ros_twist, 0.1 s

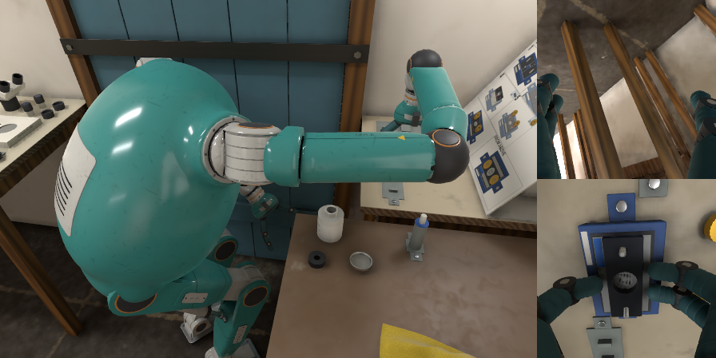R 569 -220 780, 1 1 -100, 72 -69 0, 39, tips 0 -30 129, 12 26 130, -12 26 130. L 310 -29 458, 32 -62 -72, 92 2 40, 126, tips 0 75 145, 12 -74 147, -12 -74 147. Base. Camera -152 -727 1353, 39 67 -63, 84 -53 -5

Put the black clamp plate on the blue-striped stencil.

right_twist: {linear: {x: 0.000, y: 0.000, z: 0.000}, angular: {x: 0.00, y: 0.00, z: 0.00}}
right_gripper: {position: 0.043}
right_thumb: {thumb_x: 0.000, thumb_y: 0.010, thumb_z: 0.009}
right_index: {index_x: 0.000, index_y: 0.000, index_z: 0.000}
right_middle: {middle_x: 0.000, middle_y: 0.000, middle_z: 0.000}
left_twist: {linear: {x: 0.000, y: 0.000, z: 0.000}, angular: {x: 0.00, y: 0.00, z: 0.00}}
left_gripper: {position: 0.126}
left_thumb: {thumb_x: 0.000, thumb_y: 0.000, thumb_z: 0.000}
left_index: {index_x: 0.000, index_y: 0.000, index_z: 0.000}
left_middle: {middle_x: 0.000, middle_y: 0.000, middle_z: 0.000}
cmd_vel: {linear: {x: 0.000, y: 0.000}, angular: {z: 0.00}}
